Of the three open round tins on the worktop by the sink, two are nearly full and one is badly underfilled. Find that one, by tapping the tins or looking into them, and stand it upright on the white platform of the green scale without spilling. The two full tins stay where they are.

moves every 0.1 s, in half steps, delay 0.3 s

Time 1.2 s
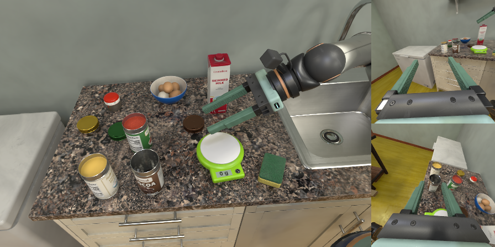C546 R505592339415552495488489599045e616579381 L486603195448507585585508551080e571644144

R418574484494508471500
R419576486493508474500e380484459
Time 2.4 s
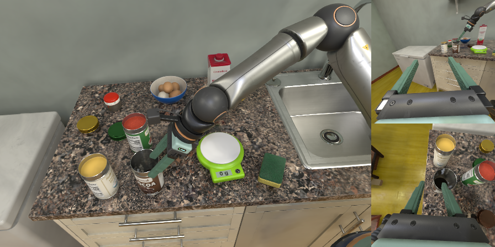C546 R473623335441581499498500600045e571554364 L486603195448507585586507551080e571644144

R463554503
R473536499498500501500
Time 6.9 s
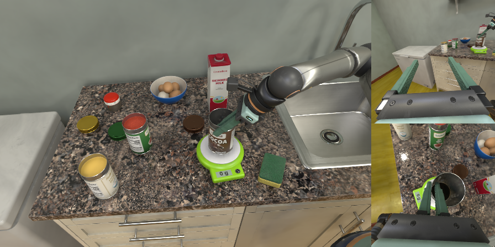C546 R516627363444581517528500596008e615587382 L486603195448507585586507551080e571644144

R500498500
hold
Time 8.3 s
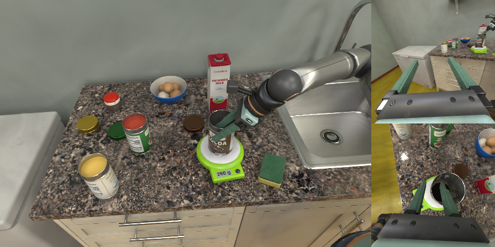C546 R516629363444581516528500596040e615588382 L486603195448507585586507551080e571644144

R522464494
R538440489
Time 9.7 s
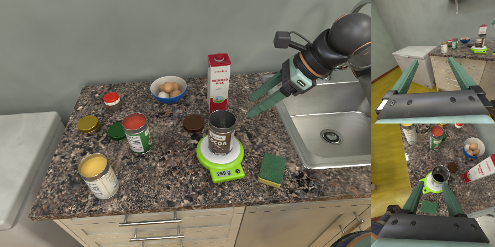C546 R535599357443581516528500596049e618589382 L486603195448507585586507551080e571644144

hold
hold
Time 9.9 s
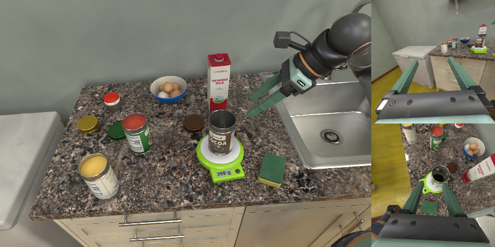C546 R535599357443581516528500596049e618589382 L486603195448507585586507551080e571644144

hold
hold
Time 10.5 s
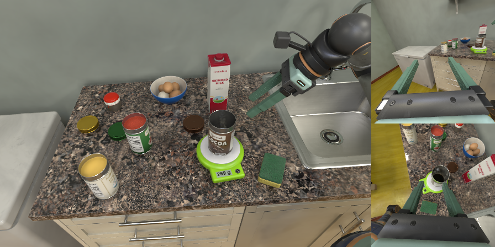C546 R535599357444581516528500596049e618589382 L486603195448507585586507551080e571644144

hold
hold
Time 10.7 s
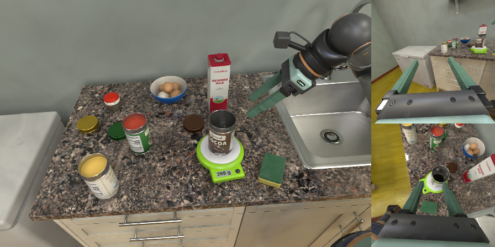C546 R535599357444581516528500596049e618589382 L486603195448507585586507551080e571644144

hold
hold
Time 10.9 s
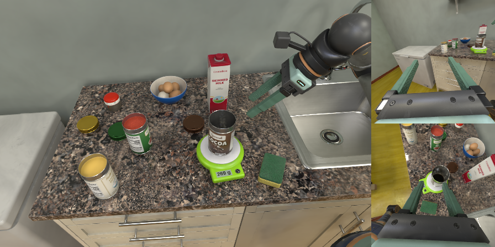C546 R535599357444581516528500596049e618589382 L486603195448507585586507551080e571644144

done
